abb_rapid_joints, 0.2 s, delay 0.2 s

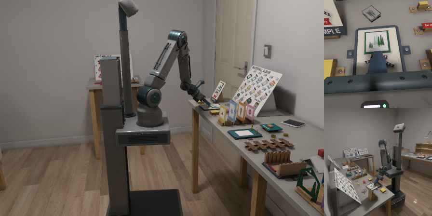R joints -36 31 17 128 63 -41 148, 471 325 32, 73 11 -67, 15 -99 0, 0. Torso joints 453. Base. Camera 90 -1500 564, 3 96 -29, 100 -4 -3
MoveAbsJ [-35.7,31.3,17.1,128.2,63.3,-41.4,148.1], vmax, fine, tool0;
g_MoveTo 0.0;
Set_torso [453.3];
Set_base [0.0,0.0,0.0];

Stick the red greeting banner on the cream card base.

MoveAbsJ [-29.5,24.8,15.1,129.7,61.7,-33.6,143.6], vmax, fine, tool0;
g_MoveTo 38.4;
